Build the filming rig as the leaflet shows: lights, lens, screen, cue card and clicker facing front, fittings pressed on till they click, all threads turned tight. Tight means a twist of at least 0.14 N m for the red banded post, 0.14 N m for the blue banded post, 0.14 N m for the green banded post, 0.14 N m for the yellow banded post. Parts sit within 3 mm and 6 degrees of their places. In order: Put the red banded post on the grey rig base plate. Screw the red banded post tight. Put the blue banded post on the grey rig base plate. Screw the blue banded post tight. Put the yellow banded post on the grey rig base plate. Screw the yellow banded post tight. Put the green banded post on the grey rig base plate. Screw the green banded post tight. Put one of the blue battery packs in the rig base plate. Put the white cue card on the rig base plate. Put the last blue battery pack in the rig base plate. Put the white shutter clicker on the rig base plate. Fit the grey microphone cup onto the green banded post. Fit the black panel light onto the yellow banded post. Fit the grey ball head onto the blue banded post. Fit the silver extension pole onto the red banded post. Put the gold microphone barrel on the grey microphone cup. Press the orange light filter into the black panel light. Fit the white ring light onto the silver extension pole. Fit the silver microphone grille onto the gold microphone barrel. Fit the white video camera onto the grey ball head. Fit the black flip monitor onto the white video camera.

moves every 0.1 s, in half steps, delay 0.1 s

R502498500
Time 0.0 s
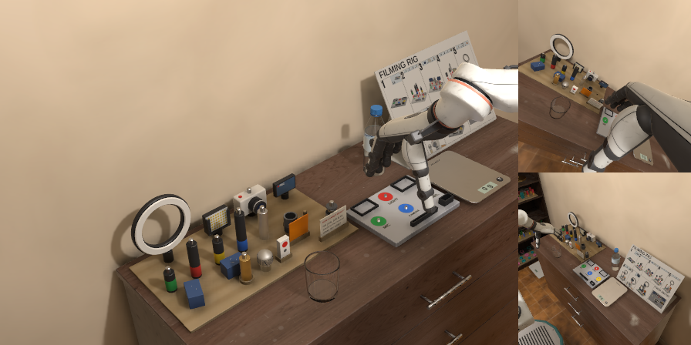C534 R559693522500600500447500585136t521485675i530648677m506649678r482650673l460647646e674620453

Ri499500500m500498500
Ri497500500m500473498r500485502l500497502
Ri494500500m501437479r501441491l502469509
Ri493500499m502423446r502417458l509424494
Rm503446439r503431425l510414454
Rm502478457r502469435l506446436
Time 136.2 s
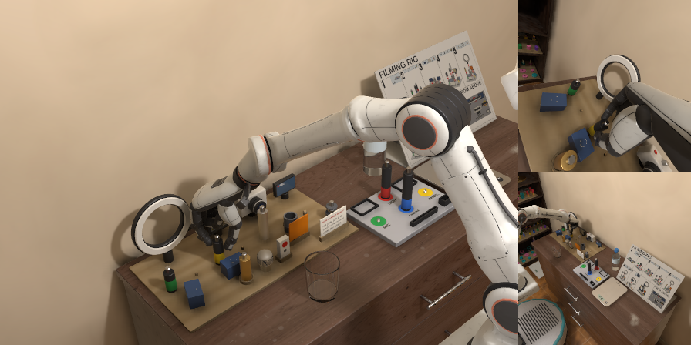C534 R459747551500600500407500536017t522540676i522594678m509561604r486557593l470556584e563635486

Rt500505500i500495500
Ri500495500
Ri500495500
Rt500504500i500495500
Ri500495500
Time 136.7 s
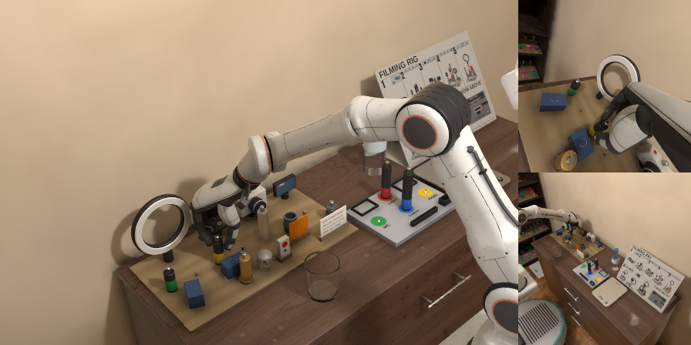C534 R459747551500600500407500536011t522543676i522590678m509561605r486557594l470556584e563635486

Rt499503500i500494500
Rt500503499i501495498
Rt501511497i502488496m500500496r500501497l500500497
Rt502519494i503482493m500499495r500500496l501500496
Rt502521494i503481494m500500495r500500496l501501496
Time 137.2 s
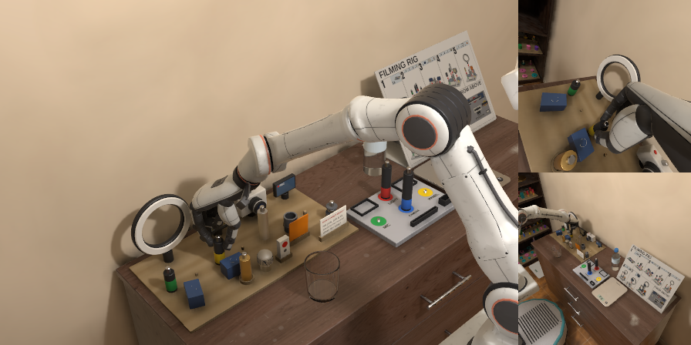C534 R459747551500600500407500536008t522544676i522586678m509562603r486558592l470556583e563635486

Rt502521494i503480494m500500495r500500496l501501496
Rm500500495r500500496
Ri503480493m500500496r500501496l500501497
Rm500500496r500501496l500501497
R502496500m500500496r499501496l500501497
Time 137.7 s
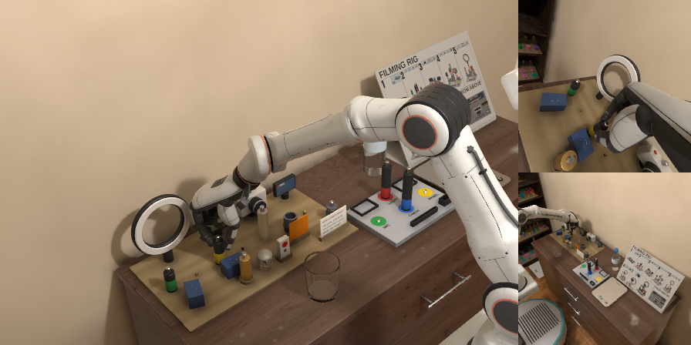C534 R459747551500600500407500536007t522545676i522586678m509562596r486558586l470557577e563635486

R502484500
R504470500m500501496r499501497l500501497
R514452501500502500500
R529438506500504500500
R555436516500506500500m500501498r500502498l500501499
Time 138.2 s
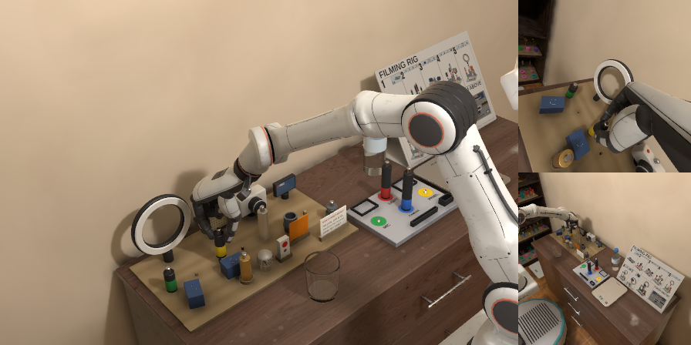C534 R460740551500600500407500537008t522545676i522586678m510563590r486559581l469559573e565633484

R582440522500508498500
R598450526498508498500
R600458526498508498500
R603464532500510498500
R603466536500510498500
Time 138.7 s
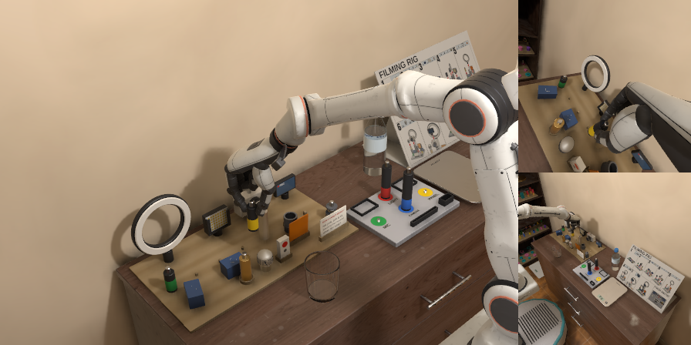C534 R483726557499600500410499544008t522545676i522586678m510564589r486560579l469560572e580625477

R602470540498510498500
R602474544500510498500
R600478546500510496500
R602478548500510496500
R598478550500510498500
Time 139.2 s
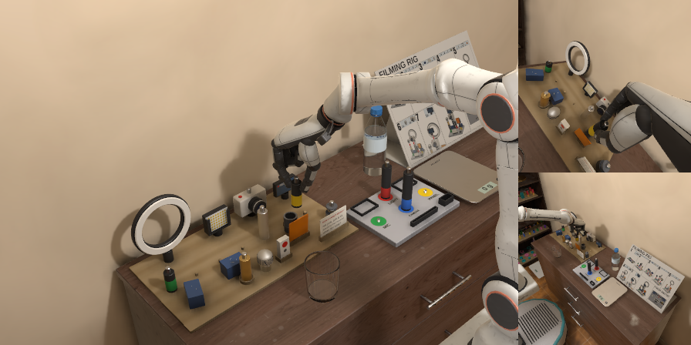C534 R510719568499600500415499553008t522545676i522586678m510564589r486560579l469560572e591622471

R600480550500510498500
R598482548500510498500
R598480550502510498500
R600480550502510498500
R600480548500510498500
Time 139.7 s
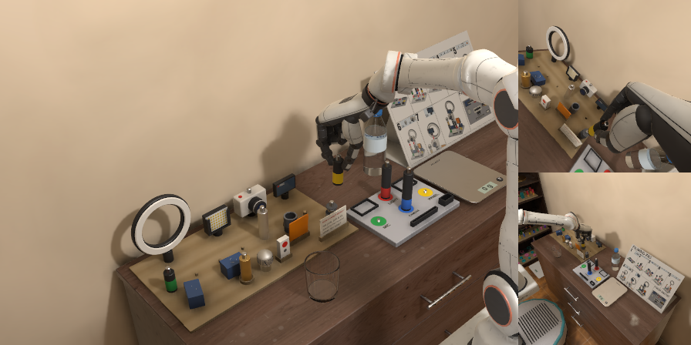C534 R537713582499600501421499561008t522545676i522586678m510564589r486560579l469560572e597621470

R600482550500510496500
R598484550500510496500
R598486548500512498500
R600490548502512498500
R600504548502510498500
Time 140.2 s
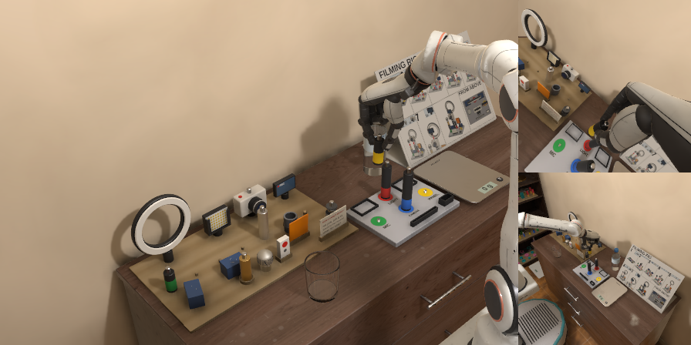C534 R564709595499600500427499569008t522545676i522586678m510564589r486560579l469560572e600622474

R596522545500510498500
R587548537500512498500
R580568528500512498500
R570582521500510500500
R559588515500508500500
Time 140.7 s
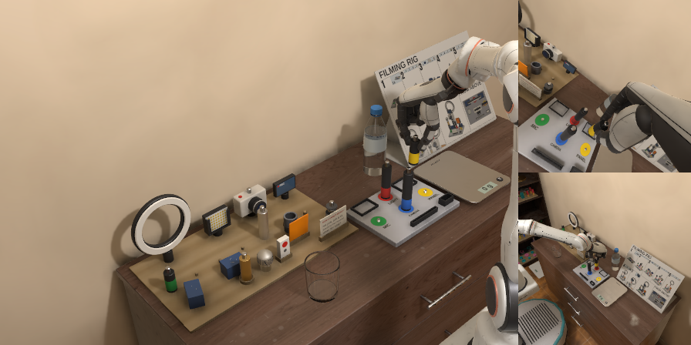C534 R588720605500600500434500575008t522545676i522586678m510564589r486560579l469560572e604624484

R545586508500506498500
R528576504502506498500
R512554501
R502534498
R498512496
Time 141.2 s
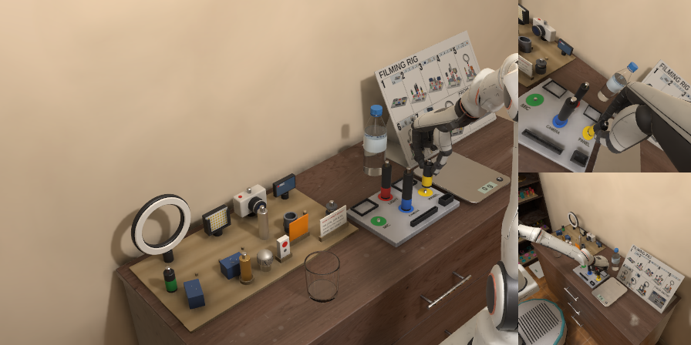C534 R597740607499600499438500578008t522545676i522586678m510564589r486560579l469560572e608628493

hold
R500498498
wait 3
R498498496
hold
R498496496
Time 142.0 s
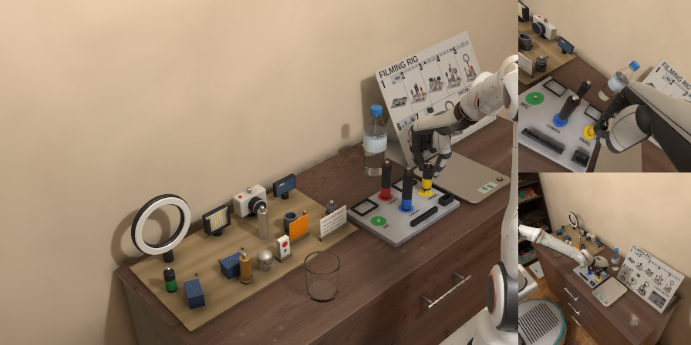C534 R596741607500600500438500578008t522545676i522586678m510564589r486560579l469560572e608628493

hold
hold
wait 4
R500502500
R498504502498500498500
R498506504496500498500t503521493i503481493r500501500
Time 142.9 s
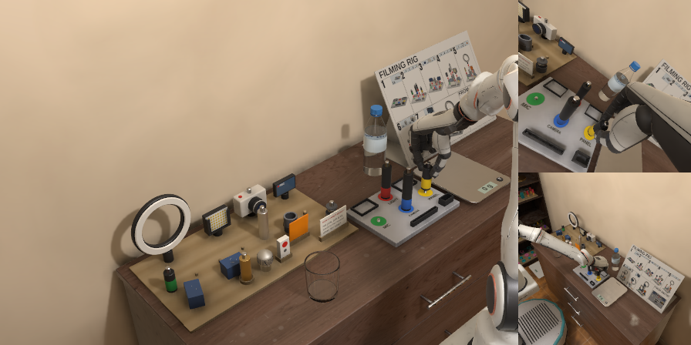C534 R596741607500600500438500578008t522545676i522586678m510564589r486560579l469560572e608628493

R498504502
R500502500
hold
hold
hold
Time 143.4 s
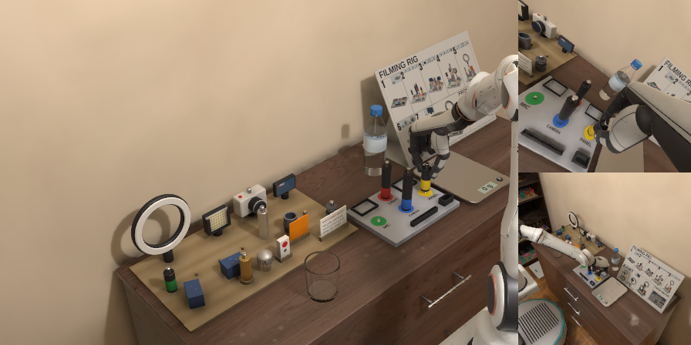C534 R596742607501600498438502578008t523546676i522587678m510564589r486561580l469560572e607629495

hold
hold
R502498496
R504498496502500500500
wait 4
R498500496
hold
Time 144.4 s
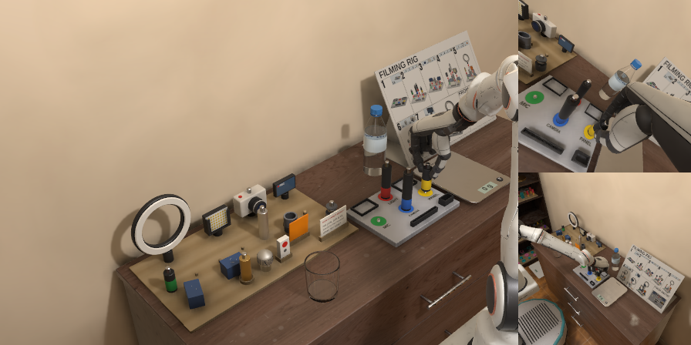C534 R596742607501600499438501578008t523546676i522587678m510564589r486561580l469560572e608629494

hold
hold
R502496498
R502496498502500502500
hold
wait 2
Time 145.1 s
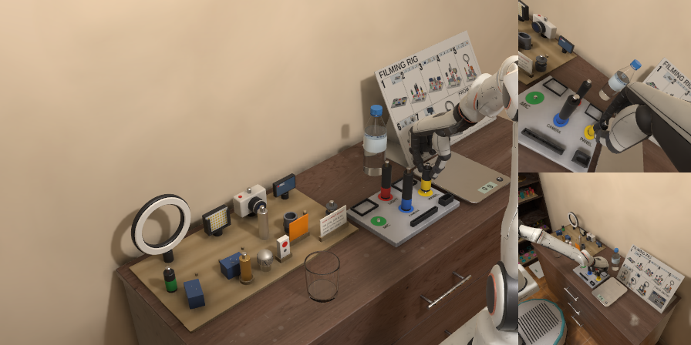C534 R596742607500600500438500579008t523546676i522587678m510564589r486561580l469560572e608629494

hold
R500500500
R500504500t501520494
R500508498
R500508498
R500506498
R500498498
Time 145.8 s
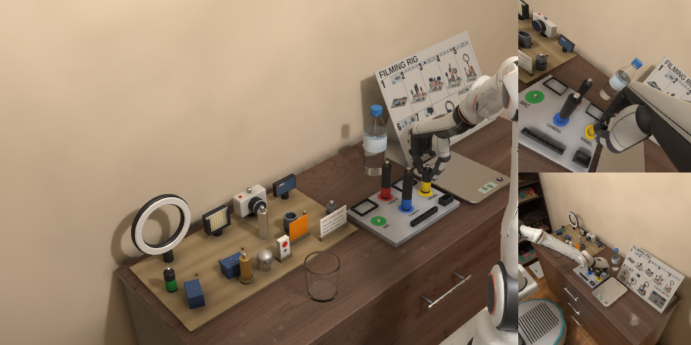C534 R596743607500600500438500578008t522546676i522587678m510564589r486561580l469560572e608629495

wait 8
Rt500503499i500497499m500500502r500499501l500500501
Rt500496500i500504500m500500503r500499503l500499502
Rt498496500i502504500m500499504r500499504l501499503
Rt492498500i507502500m500499504l501499503
Rt486503500i513497500r500500503
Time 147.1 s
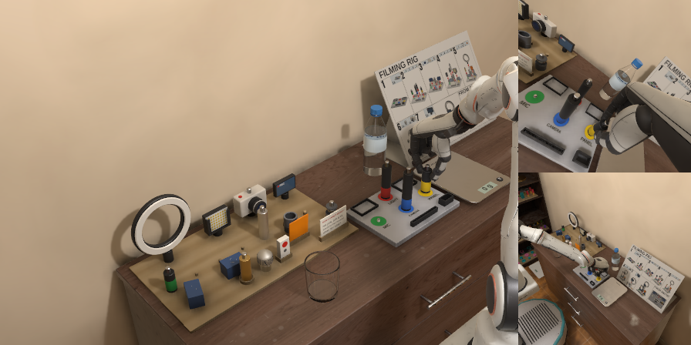C534 R596743607500600500438500578012t522543676i522590678m510563592r486560582l468559574e608629495

Rt484507500i515493500m500500503l500500502
Rt489508500i510492500r500500502
Rt497508499i503492499m500500502l501500502
Rt504509499i497491498r500499502
Rt507509499i495491498m500500501
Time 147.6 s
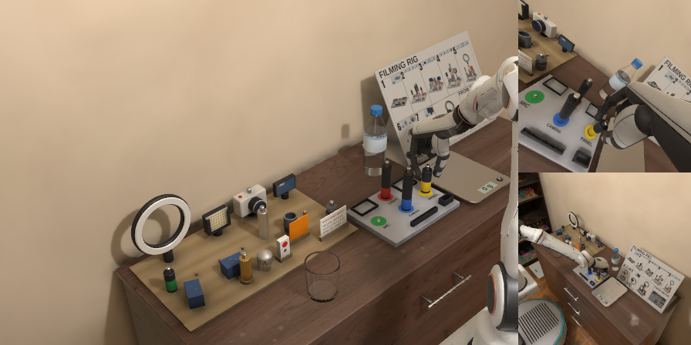C534 R596743607500600500438500578001t504551676i539582678m510563596r486560586l469558577e608629495

Rt508506500i496494498m500500501
Rt508505500i496494498
Rt509504499i495495498
Rt510504499i494495498m500500501r500500501
Rt512504498i493495497l500499501
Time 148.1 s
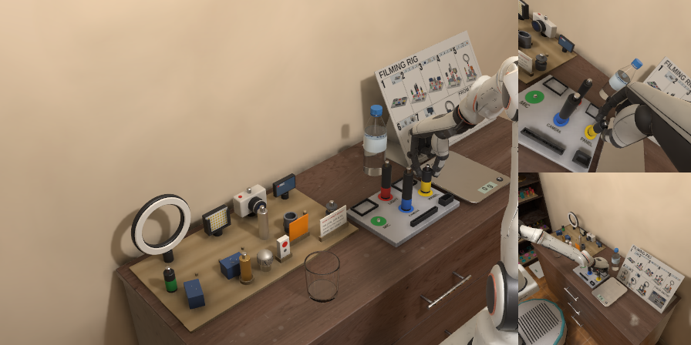C534 R596743607500600500438500578000t507552676i536582678m510563597r486559587l469558578e608629495

Rt512505498i493494497
Rt512507498i493493497
Rt511508498i494492498
Rt509509497
Rt505500499i498500499
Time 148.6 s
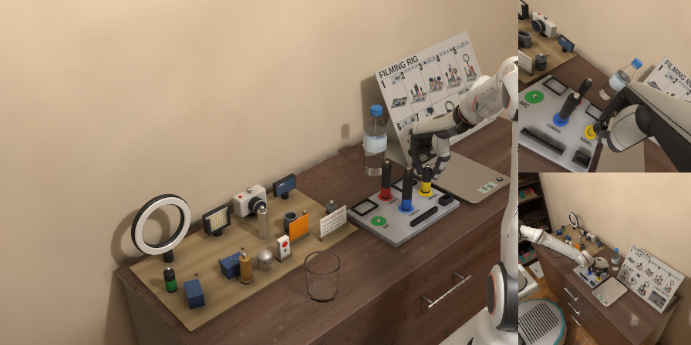C534 R596743607500600500438500578008t518546677i524587678m510563598r486559588l469557579e608629495

Rt502497499i499503499
Rt501496500i500504500
R500498498t496498500i505502500
Rt488501500i511499500
Rt484506500i515494500
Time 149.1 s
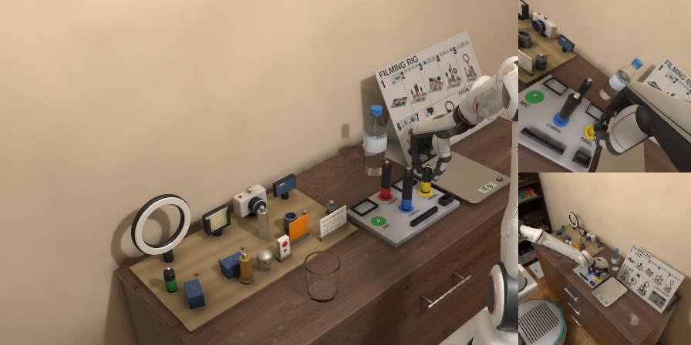C534 R596743607500600500438500578013t521542676i524591678m510563598r486559588l469557579e608629495

Rt486508500i513493500
Rt494509500i506492500
Rt502509499i499492498
Rt507510499i495490498
Rt508506500i495493498
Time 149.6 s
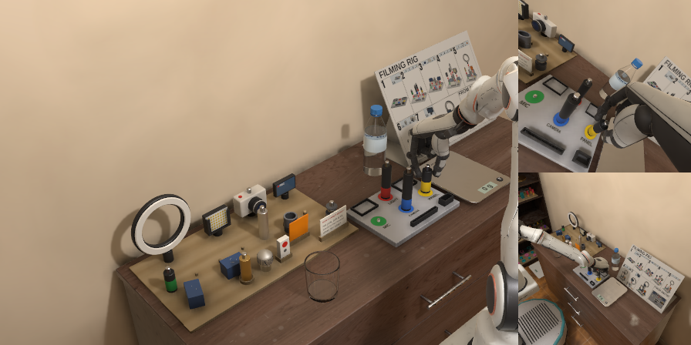C534 R596743607500600500438500578000t505552676i539581678m510563598r486559588l469557579e608629495

hold
Rt508504499i495495498
Rt509504499i494495498
Rt511504498i493495497
Rt512505498i493495497
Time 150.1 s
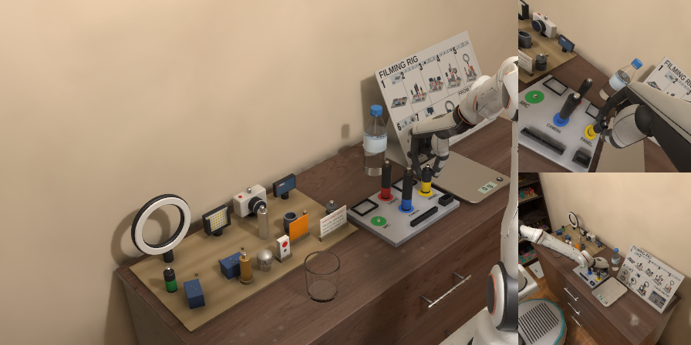C534 R596743607500600500438500578001t508551676i534583679m510563598r486559588l469557579e608629495

Rt512506498i493494497
Rt512507497i494492497
Ri496491497
Rt505500500i497500500
Rt503498500i499502500
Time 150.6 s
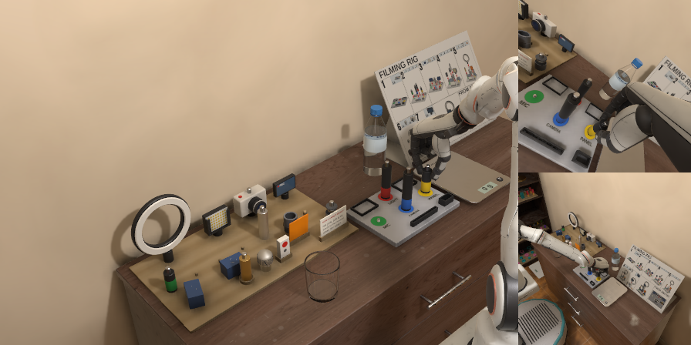C534 R596744607500600500438500578008t520545676i523587678m510563598r486559588l469557579e608629495

Rt502496500i499504500
Rt498497499i502503499
Rt491500500i508501500
Rt485505500i514496500
Rt484508500i515492500
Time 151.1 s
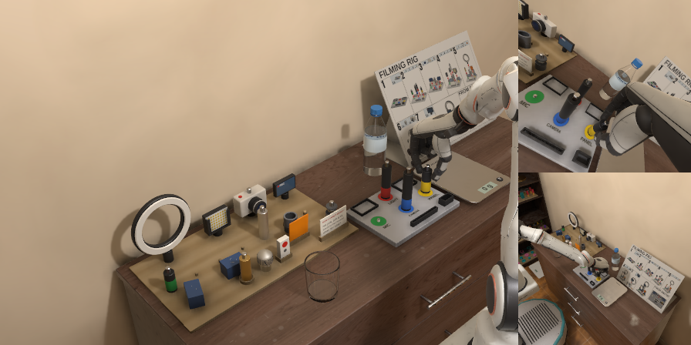C534 R596743607500600500438500578014t519542676i525591678m510563598r486559588l469557579e608629495

Rt490509500i509492500
Rt499509499i501492499
Rt506509499i496491498
Rt508509499i495491498
Rt508505500i496494498
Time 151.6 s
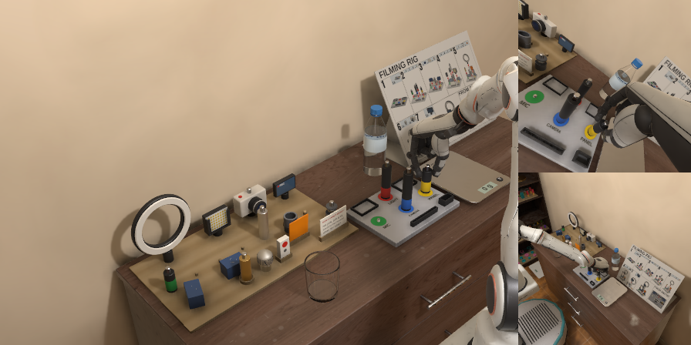C534 R596743607500600500438500578000t505553676i538581678m510563598r486559588l469557579e608629495

Rt508504500i496494498
Rt509504499i495495497
Rt511504498i494495497
Rt512504498i493495497
Rt512505498i492494497
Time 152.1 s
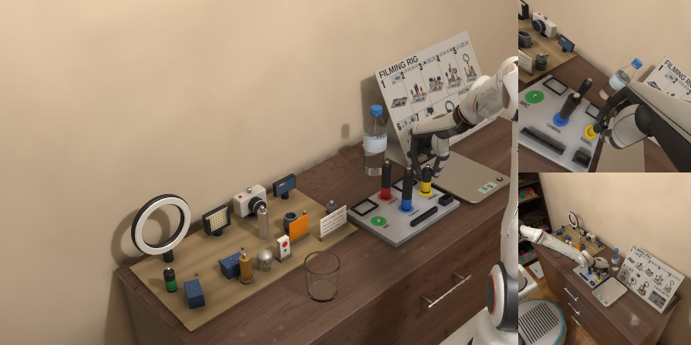C534 R596744607500600500438500578002t509550676i534584678m510563598r486559588l469557579e608629495

Rt512507498i493493498
Rt511508498i495492498
Ri497491498
Rt504499499i498501499
Rt502496499i499504499
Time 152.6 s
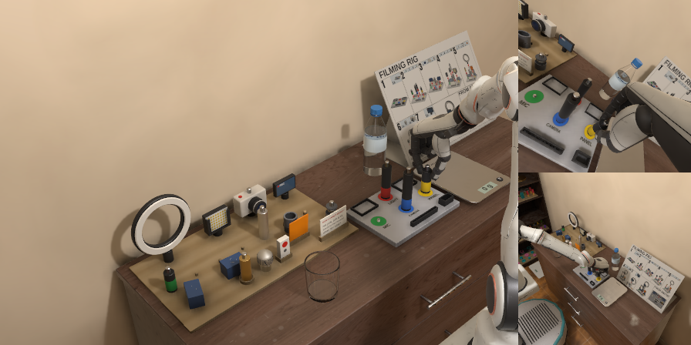C534 R597744607500600500438500578008t520546677i523588678m510563598r486559588l469557579e608629495

Rt500496500i501504500
Rt494498500i506502500
Rt487502500i512498500
Rt484507500i515493500
Rt488509500i512492500
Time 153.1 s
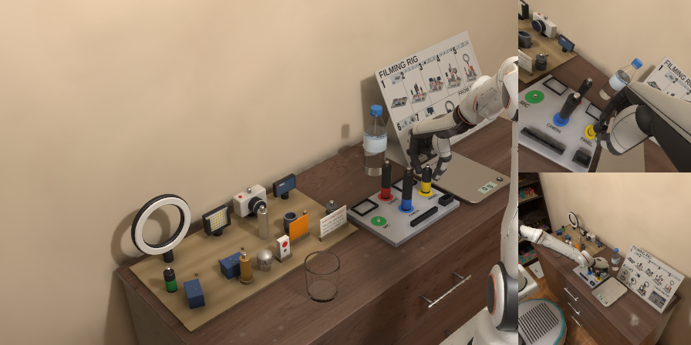C534 R596743607500600500438500578013t515542676i529591678m510563598r486559588l469557579e608629495

Rt496509500i505492500
Rt503509499i497491498
Rt507509499i494490498
Rt508506499i495493498
Ri496494498
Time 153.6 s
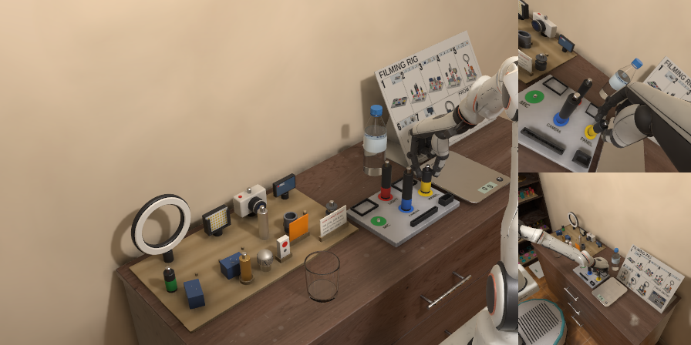C534 R596744607500600500438500578000t506553676i538581678m510563598r486559588l469557579e608629495

Rt509504499i496495497
Rt510504499i495495497
Rt511504498i493495497
Rt512505498i493494497
Rt512506498i493493498
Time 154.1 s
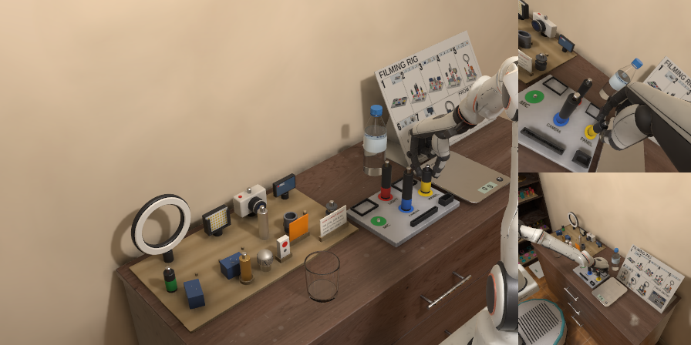C534 R596744607500600500438500578003t510549676i533585678m510563598r486559588l469557579e608629495

Rt511508498i494492498
Rt509509498i495492498
Rt504500499i497500499
Rt502497499i499503499
Rt501496499i500504499
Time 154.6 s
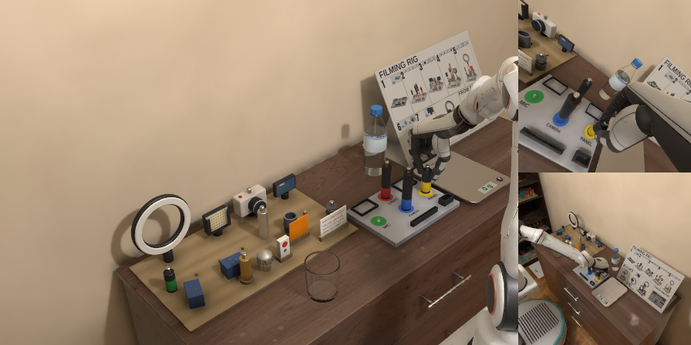C534 R597744607500600500438500578009t521545677i522588678m510563598r486559588l469557579e608629495

Rt497498500i504503500
Rt490501500i510500500
R500500498t484505500i514495500
Rt485508500i514492500
Rt492508500i507492500
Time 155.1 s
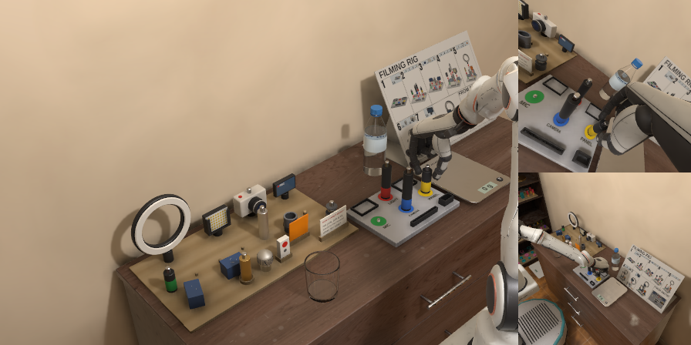C534 R596744607500600500438500578011t512544676i532590678m510563598r486559588l469557579e608629495

Rt501509500i500492499
Rt506510499i495491498
Rt507509499i495491498
Rt508505500i496494499
Ri496494498
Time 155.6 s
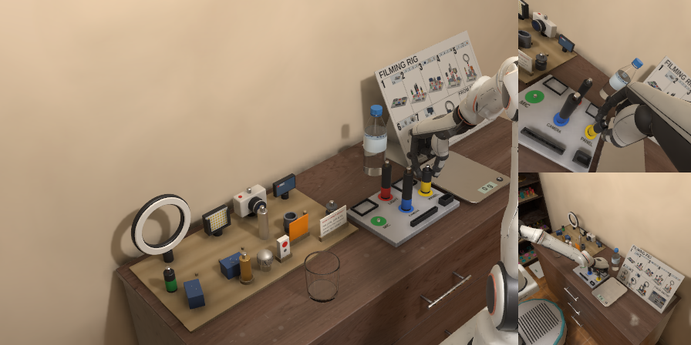C534 R596744607500600500438500578000t506553676i537581678m510563598r486559588l469557579e608629495

Rt510504499i495495498
Rt511504498i494495497
Rt512504498i493495497
Rt513506498i493494497
Rt512507497i493493497
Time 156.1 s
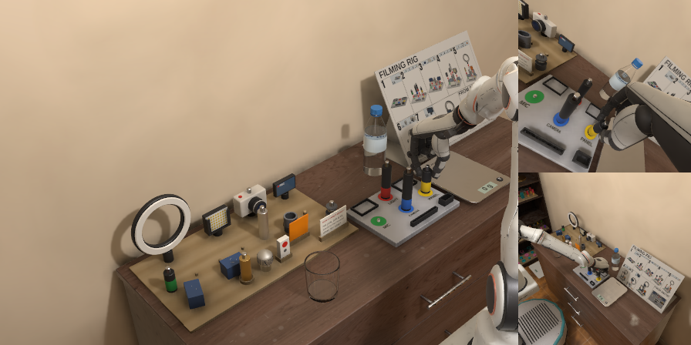C534 R596744607500600500438500578004t511548676i531585678m510563598r486559588l469557579e608629495

Rt511508497i495492497
hold
Rt503499500i498502500
Rt501496500i499504500
Rt499496500i501504500
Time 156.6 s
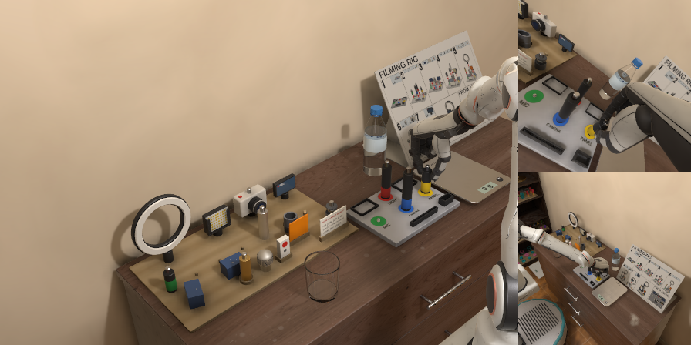C534 R597744607500600500438500578009t522545676i522588678m510563598r486559588l469557579e608629495

Rt493499500i508501500
Rt486504500i513497500
Rt484508500i515493500
Rt489509500i510492500
Rt497508499i503492499
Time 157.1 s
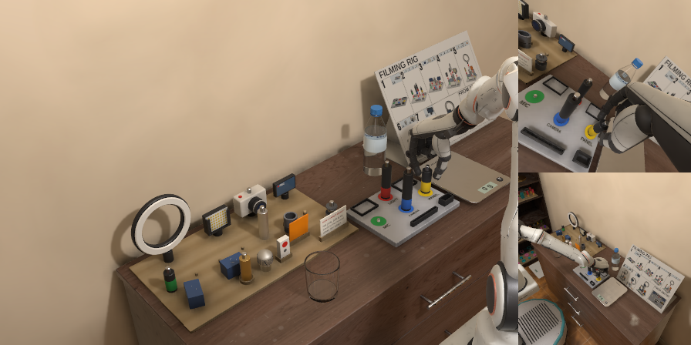C534 R596744607500600500438500578008t508545677i535588678m510563598r486559588l469557579e608629495

Rt504509499i497491498
Rt507509499i494491498
Rt508505500i496493499
Ri496494498
Rt509504499i495495497
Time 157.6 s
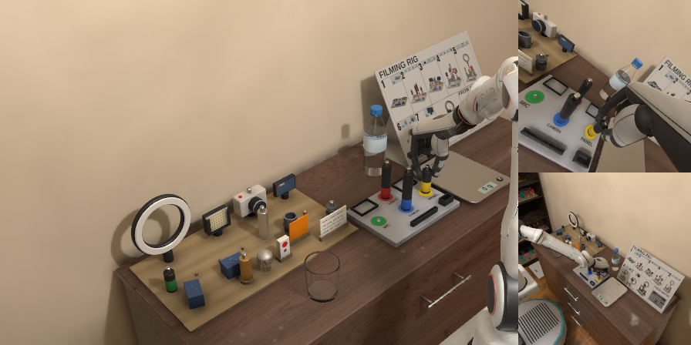C534 R596744607500600500438500578000t506553676i537581678m510563598r486559588l469557579e608629495

Rt510504498i494495497
Rt511504498i493495497
Rt512505498i493494497
Rt512507498i493493497
Rt511508498i494492498
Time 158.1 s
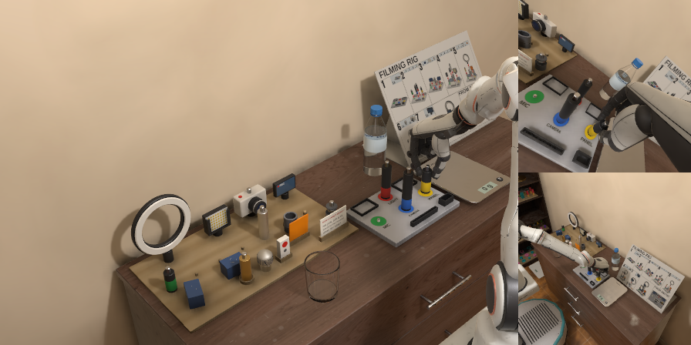C534 R596744607500600500438500578006t513547676i529586678m510563598r486559588l469557579e608629495

Rt509509498
Rt504500500i498500500
Rt502497499i499503499
Rt501496499i500504499
Rt496498499i505502499
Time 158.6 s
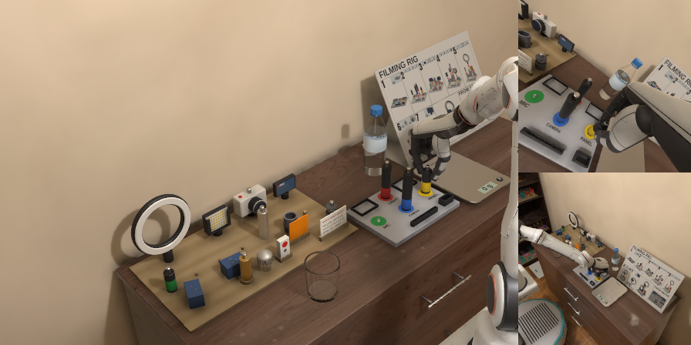C534 R597744607500600500438500578010t521544677i522589678m510563598r486559588l469557579e608629495

Rt488501500i511499500
Rt484506500i515494500
Rt486508500i513492500
Rt494509500i506492500
Rt502509499i499492499
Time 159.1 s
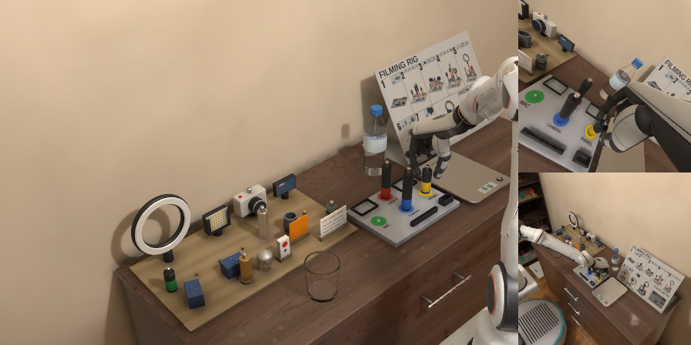C534 R596744607500600500438500578006t506547676i538586678m510563598r486559588l469557579e608629495

Rt507510499i495491498
Rt508506500
Rt508505500i496494499
Rt508504499i495495498
Rt509504499i494495498
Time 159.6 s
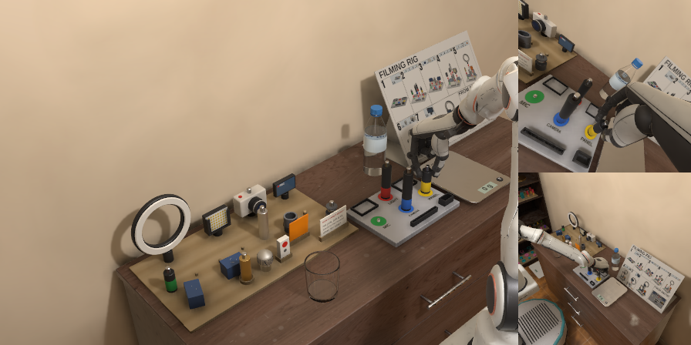C534 R596744607500600500438500578000t506553676i537581678m510563598r486559588l469557579e608629495

Rt511504498i493495497
Rt512505498i493495497
Rt512506498i493494497
Rt511507498i494492498
Rt510509498i496491498
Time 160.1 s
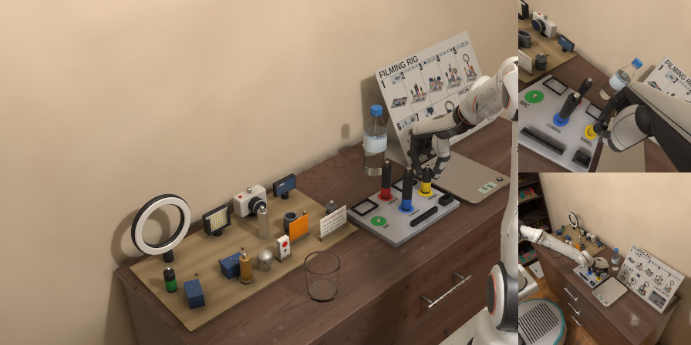C534 R596744607500600500438500578006t515547676i528587678m510563598r486559588l469557579e608629495

Rt505500500i497500500
Rt503498499i498502499
Rt502496499i499504499
Rt498497499i502503499
Rt491500500i509500500
